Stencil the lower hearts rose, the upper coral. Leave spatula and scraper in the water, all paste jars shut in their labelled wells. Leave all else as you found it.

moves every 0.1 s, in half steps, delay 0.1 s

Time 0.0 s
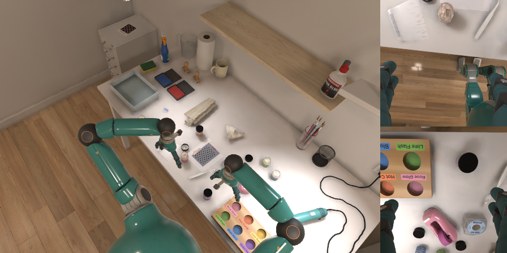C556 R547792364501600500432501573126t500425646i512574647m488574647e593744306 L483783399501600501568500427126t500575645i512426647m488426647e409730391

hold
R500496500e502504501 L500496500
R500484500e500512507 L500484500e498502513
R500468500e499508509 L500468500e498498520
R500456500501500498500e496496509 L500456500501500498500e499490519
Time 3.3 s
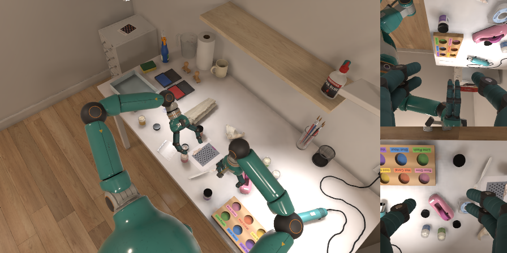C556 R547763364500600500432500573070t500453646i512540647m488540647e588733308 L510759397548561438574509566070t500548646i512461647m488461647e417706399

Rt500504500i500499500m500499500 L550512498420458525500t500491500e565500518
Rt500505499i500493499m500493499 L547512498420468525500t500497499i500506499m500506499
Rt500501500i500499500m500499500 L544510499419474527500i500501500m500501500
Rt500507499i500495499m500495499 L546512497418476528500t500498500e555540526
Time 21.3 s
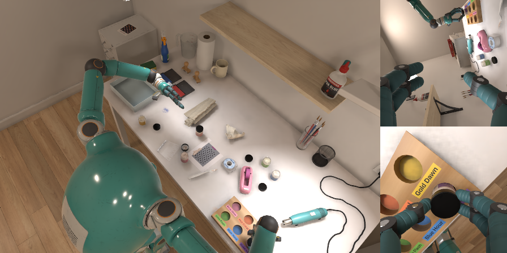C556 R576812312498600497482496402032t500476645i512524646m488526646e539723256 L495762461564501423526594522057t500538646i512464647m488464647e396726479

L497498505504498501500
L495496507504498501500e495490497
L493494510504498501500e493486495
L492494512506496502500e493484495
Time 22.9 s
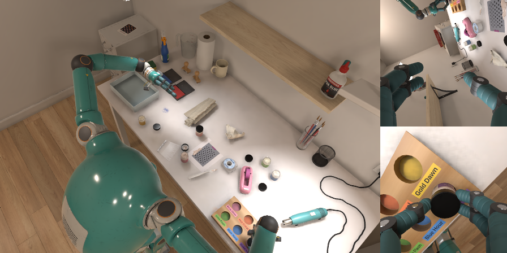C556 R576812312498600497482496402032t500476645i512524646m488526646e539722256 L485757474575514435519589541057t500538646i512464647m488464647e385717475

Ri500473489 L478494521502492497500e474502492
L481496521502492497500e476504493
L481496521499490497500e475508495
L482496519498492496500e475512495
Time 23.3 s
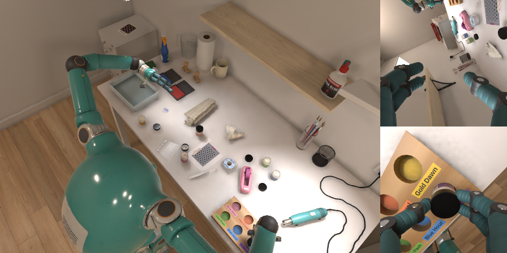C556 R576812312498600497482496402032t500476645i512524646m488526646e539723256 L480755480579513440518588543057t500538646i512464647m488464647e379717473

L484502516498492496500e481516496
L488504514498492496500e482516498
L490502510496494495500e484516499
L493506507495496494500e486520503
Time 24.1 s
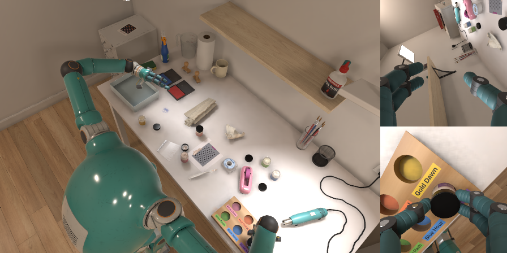C556 R576812312498600497482496402032t500476645i512524646m488526646e539723256 L476756485585505448520589540057t500538646i512464647m488464647e371725473

L514510490492502494500e505524511
R500502500 L518512488492504497500e511522512
L520512485492504497500e509524511
L524510480494506498500e512518511
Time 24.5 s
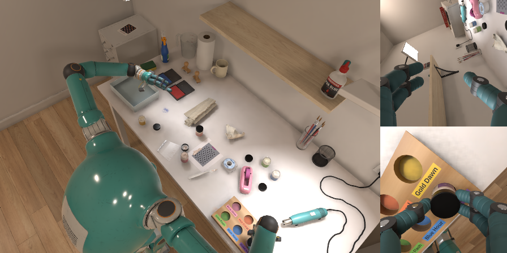C556 R576812312498600497482496402032t500476645i512524646m488526646e539723256 L478759484585498447523591534057t500538646i512464647m488464647e373730475

L525512478494506498500e518516512
L526508476494506498500e518516512
Re500502500 L528506473494508498500e520512514
L529506472496510499500e527510514
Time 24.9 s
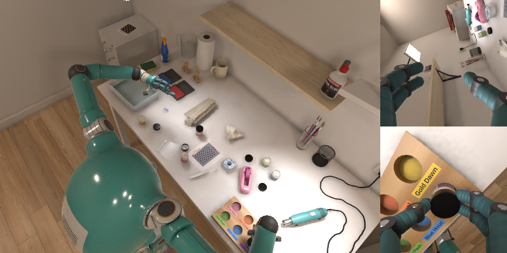C556 R576812312498600497482496402032t500476645i512524646m488526646e539722257 L483760479582494444526592529057t500538646i512464647m488464647e376734478

L528508470497510501500e530508513
L526502469497508501500e526502511
Re500496500 L527504468497510501500e526502511
Re502498501 L526502469499510502500e528498509
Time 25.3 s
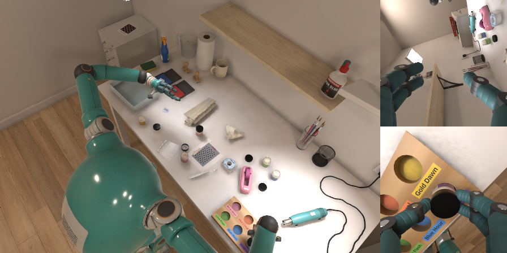C556 R576812312498600497483496402032t500475645i512524646m488526646e539723256 L489762472578492438528593524057t500538646i512464647m488464647e382736481

L523504470501510503500e526496511
Re502496504 L522502469501508503500e526494508
L520502470501508503500e525494510
Re498508496 L518502474502510504500e524492507
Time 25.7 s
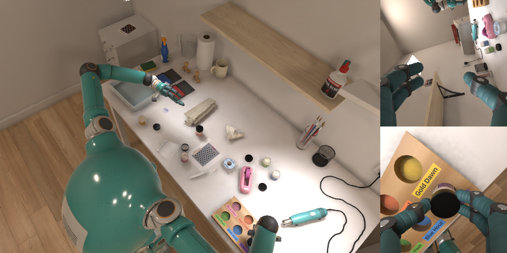C556 R576812312498600497482496402032t500475645i512524646m488526646e540722257 L494762465574492433529593521057t500538646i512464647m488464647e388735483

L515498474502508504500e524488507
L515500474502508504500e521488505
Re500504500 L513500477503508502500e519488504
L511502481503506502500e519488501
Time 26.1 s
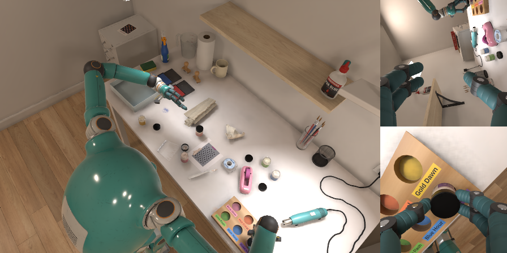C556 R576812312498600497482496402032t500475645i512524646m488526646e540722256 L498762459569495428528594521057t500538646i512464647m488464647e393733484

L508500481502506504500e517488500
L507496486e514486500
L506502487502504501500e512492501
L505498489503504502500e507492500
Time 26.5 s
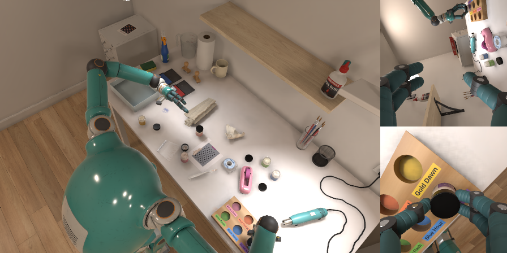C556 R576812312498600497482496402032t500475645i512524646m488526646e539723256 L500763455566498425527594521057t500538646i512464647m488464647e397730484

L504500491e507494500
L505500493502502501500e507494500
L503502495e507494500
L502500497
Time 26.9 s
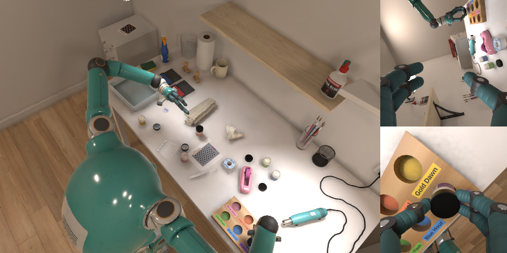C556 R576812311498600497482496402032t500475645i512524646m488526646e539723256 L500763454565499424526594522057t500538646i512464647m488464647e398729485

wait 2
Rt500528488i500475490m500474490
Rt500514496i500487496m500487496
Rt500499500i500500501m500500501
Rt500499500i500502500m500502500
Rt500498500i500503500m500503500
Rt500497500i500503500m500503500
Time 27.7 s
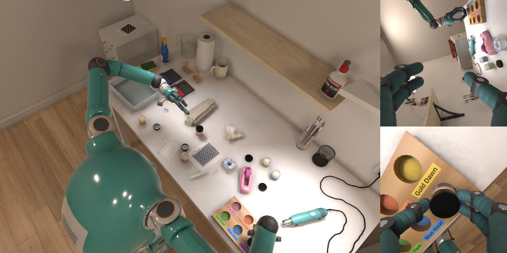C556 R576812311498600497482496402037t500473645i512526647m488528647e539723256 L501763453565500424526594522057t500538646i512464647m488464647e399728485

Rt500491500i500509500m500508500
Rt500490500i500509500m500508500
Rt500493500m500506500
hold
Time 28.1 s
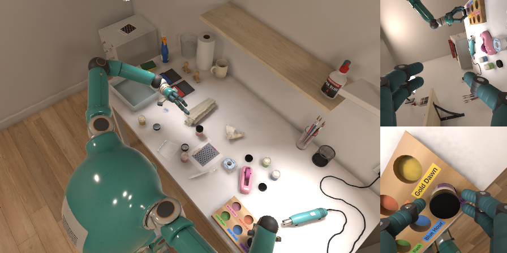C556 R576813311498600497482496402053t500464645i512534646m488535647e539723256 L501763453565500424526594522057t500538646i512464647m488464647e399728485

hold
R500482500
R500454500
R501428513500492500500
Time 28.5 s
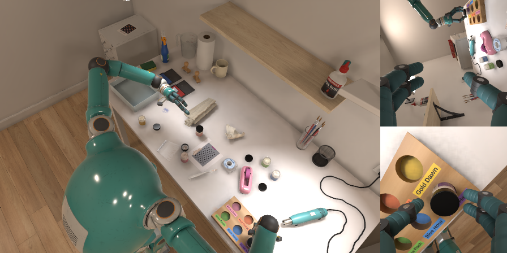C556 R576810311498600497483496402056t500463645i512536646m488536647e539723256 L501763453565500424526594522057t500538646i512464647m488464647e399728485

R504410537500478500500
R507430571502458501500
R512470606502440501500
R515498627502428501500
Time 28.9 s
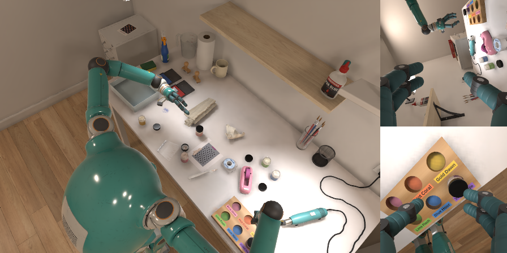C556 R577795319499600497499497400056t500463645i512536646m488536647e540722257 L501762453565500424526594522057t500538646i512464647m488464647e399728485

R516508632503424499500
R515508629503424499500
R515508629503424499500e558496610
R515508629503424499500e547494615
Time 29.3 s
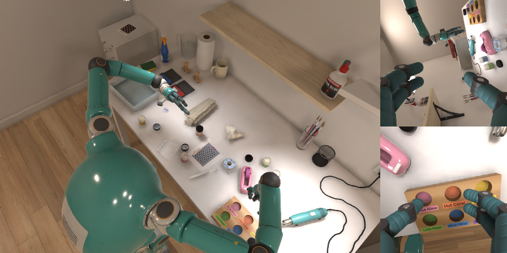C556 R581795351500600498559498419056t500463645i512536646m488536647e557720279 L501763453565500424526594522057t500538646i512464647m488464647e399728485

R515508629503426499500 L500500500
R515508629502426501500
R515508629502424501500
R515508629503424499500
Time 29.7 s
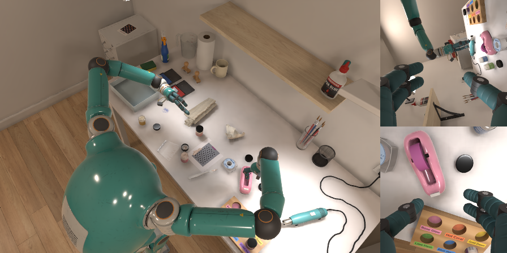C556 R584797380500600499593500463056t500463645i512536646m488536647e566721305 L501763453565500424526594522057t500538646i512464647m488464647e399728485

R514508628503424499500
R515508627501424498500e489528626
R516508625501426498500e475528631
R511516600500442500500
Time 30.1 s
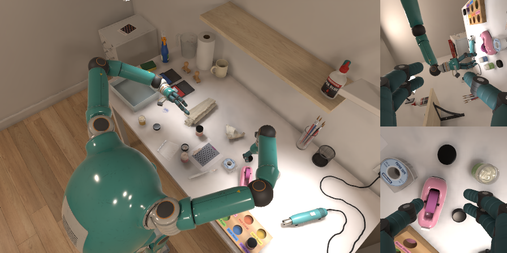C556 R587799408500600499598500519056t500463645i512536646m488536647e566727333 L501763453565500424526594522057t500538646i512464647m488464647e399728485

R505528559502464501500
R505526525501482498500
hold
hold
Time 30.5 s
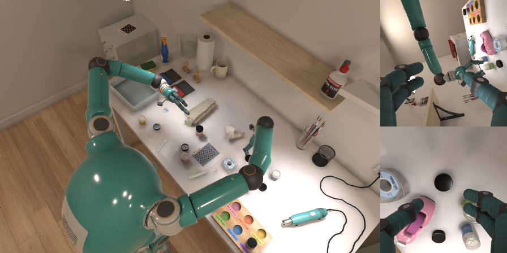C556 R588803420500600499590500543056t500463645i512536646m488536647e562734350 L501763453565500424526594522057t500538646i512464647m488464647e399728485

hold
R500504500
R499528502
R495556504
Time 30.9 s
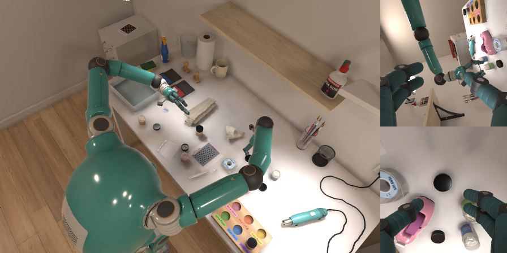C556 R588804420500600500591500542056t500463645i512536646m488536647e562734350 L501763453565500424526594522057t500538646i512464647m488464647e399728485

R495570504
R495570504
R496562502
R497550501
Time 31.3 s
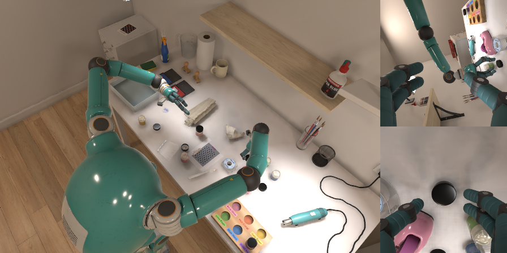C556 R587819420500600499591500542056t500463645i512536646m488536647e561741352 L501763453565500424526594522057t500538646i512464647m488464647e399728485

R500528500
hold
hold
Rt500504500i500496500m500496500
Rt500505500i500495500m500495500
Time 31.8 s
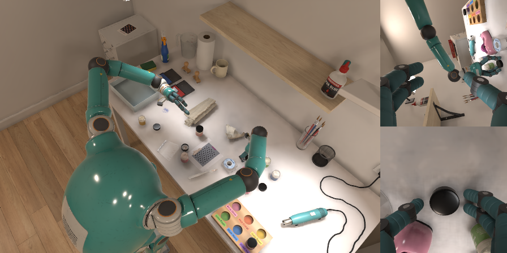C556 R587824420500600500591500542056t500463645i512536646m488536647e561745353 L501763453565500424526594522057t500538646i512464647m488464647e399728485

hold
Rt500504500i500495500m500495500
Rt500504500i500495500m500495500
Rt500504500i500495500m500495500
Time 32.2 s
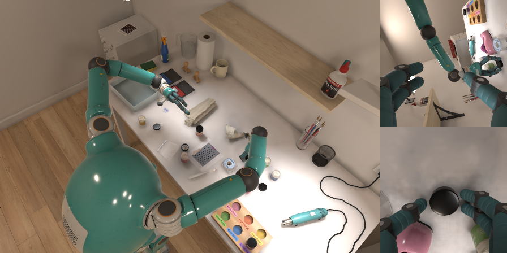C556 R587824420500600500591500542047t500468645i512531646m488532647e561745353 L501763453565500424526594522057t500538646i512464647m488464647e399728485

Rt500504500i500495500m500495500
Rt500504500i500495500m500495500
Rt500499500i500501500m500495500
Rt500499500i500501500m500495500
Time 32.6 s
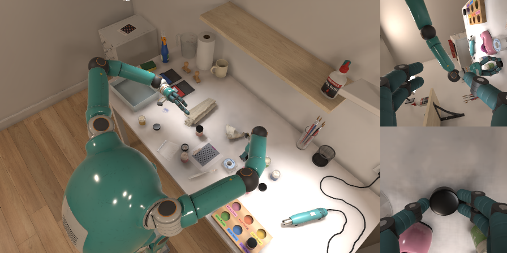C556 R586824420500600500591500542038t500472645i512526647m488527647e561745353 L501763453565500424526594522057t500538646i512464647m488464647e399728485

Rt500506499i500495499m500496499
Rt500520494i500485496m500487496
Rt500530488i500477492m500479492
Rt500523491i500482494m500483494
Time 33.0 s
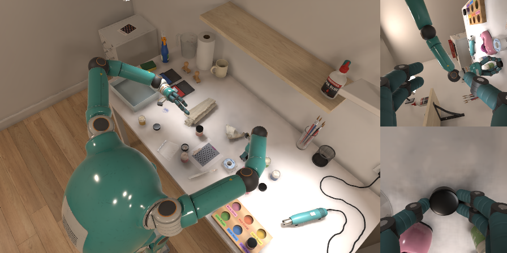C556 R586824420500600500591500542035t500473645i512525646m488525646e561745353 L501763453565500424526594522057t500538646i512464647m488464647e399728485

R500496500t500523491i500481494m500482494
R500476500t500524491i500480494
R502450501m500481494
R508422496t500525490i500479493
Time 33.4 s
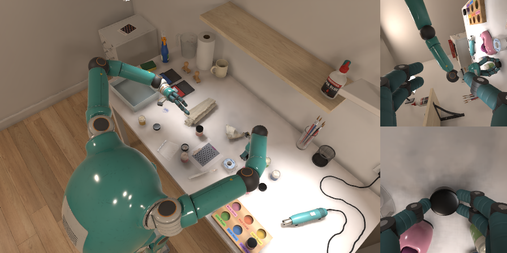C556 R586822420500600500591500542034t500474645i512525646m488524646e561744352 L501763453565500424526594522057t500538646i512464647m488464647e399728485

R518408488m500480493
R542426471t500526490i500478493
R564458452t500527489m500479493
R578478442i500477492
